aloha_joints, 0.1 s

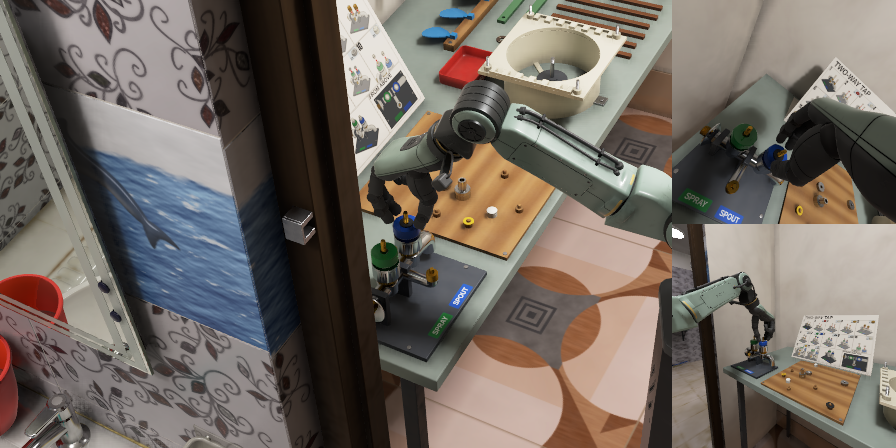R joints -79 3 117 -8 -83 11, 182 488 146, 0 0 -100, 40 92 0, 30, tips 20 33 149, 31 82 149, 8 82 150, -13 48 78. Torso joints 789. Camera -1084 283 1347, 71 18 -68, 15 -98 -10
[-1.380, 0.050, 2.036, -0.131, -1.452, 0.190, 0.26, 0.020, 0.033, 0.149, 0.031, 0.082, 0.149, 0.008, 0.082, 0.150, -0.013, 0.048, 0.078, 0.789]

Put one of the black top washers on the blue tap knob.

[-1.372, 0.068, 2.075, -0.126, -1.507, 0.176, 0.24, 0.020, 0.033, 0.149, 0.031, 0.080, 0.150, 0.008, 0.080, 0.149, -0.013, 0.048, 0.079, 0.789]
